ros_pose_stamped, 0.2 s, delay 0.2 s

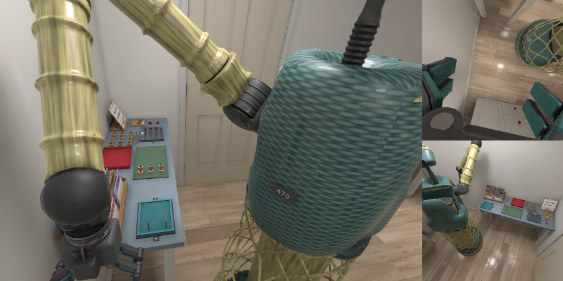R 560 -162 1124, 0 0 -100, -82 57 0, 112. Base. Camera 602 128 1596, -64 -59 -50, -71 70 8
pose: {position: {x: 0.5595, y: -0.1615, z: 1.1240}, orientation: {x: -0.463, y: 0.886, z: 0.001, w: 0.000}}
gripper: {position: 0.1119}
base: {forward: 0.0000, left: 0.0000, turn_left: 0.000}

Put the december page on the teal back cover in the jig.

pose: {position: {x: 0.5594, y: -0.1611, z: 1.1241}, orientation: {x: -0.463, y: 0.886, z: 0.000, w: 0.000}}
gripper: {position: 0.1120}
base: {forward: 0.0000, left: 0.0000, turn_left: -0.241}
